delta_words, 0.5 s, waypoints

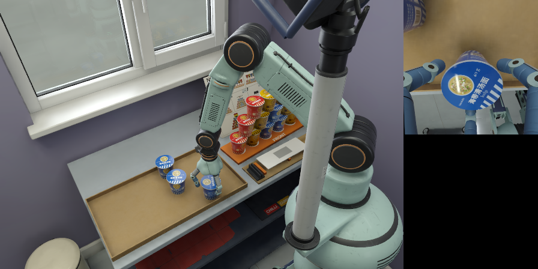R -7 944 819, 0 100 1, 100 0 -1, 81, tips 0 -48 147, 43 24 147, -42 24 146. Base. Camera 1014, -3 65 76, 100 4 0

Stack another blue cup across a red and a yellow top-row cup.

R right 0 close 26t500512498i486492498m514492498
